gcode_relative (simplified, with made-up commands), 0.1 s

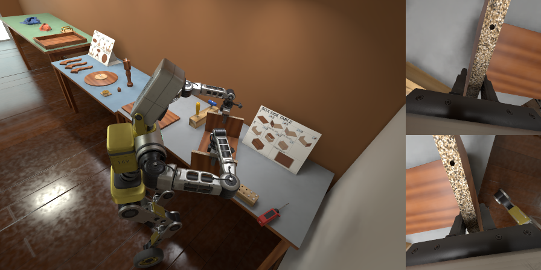R 392 -46 890, 0 1 -100, -52 -85 -1, 28. L 597 298 888, 0 0 -100, -52 -86 0, 28. Base. Camera 17 -752 1780, 28 69 -66, 95 -30 9

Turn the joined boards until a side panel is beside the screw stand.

T1 G91 G1 X0.1 Y-0.3 Z-0.1 A0.0 B0.0 C0.0 S0.0
T2 G91 G1 X-0.3 Y0.2 Z-0.4 A0.0 B0.0 C0.0 S0.0
